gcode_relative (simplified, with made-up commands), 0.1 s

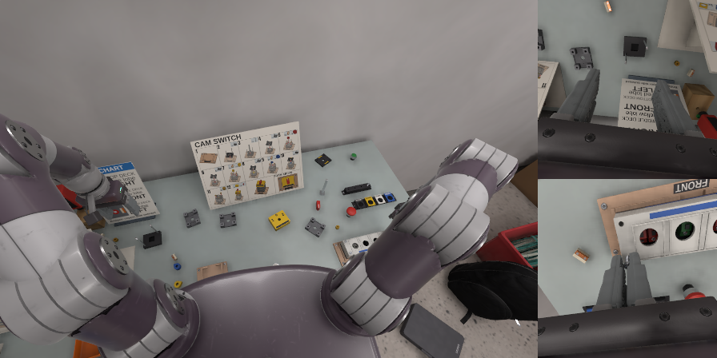R 291 -508 85, 0 0 -100, -11 99 0, 8. L 369 376 277, 1 0 -100, -6 100 0, 64. Base. Camera 13 -10 891, 56 -7 -82, -12 -99 0

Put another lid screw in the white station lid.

T1 G91 G1 X-0.4 Y-0.1 Z-2.3 A0.0 B0.0 C0.0 S0.4
